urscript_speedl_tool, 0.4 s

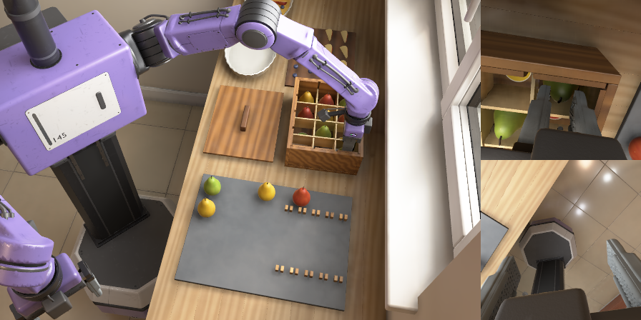R -301 806 245, 0 100 0, -80 0 -60, 94. L 300 1115 803, 0 100 0, -19 0 -98, 23. Base. Camera 1205, -1 83 56, 100 1 0

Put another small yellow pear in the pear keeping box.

speedl(in_tool([0.000, 0.000, 0.000, 0.00, 0.00, 0.00]), a=5) # right
rq_move(0) # right
speedl(in_tool([-0.074, 0.060, -0.115, 0.00, 0.00, 0.12]), a=5) # left
rq_move(192) # left
set_base([0.000, 0.000, 0.000])
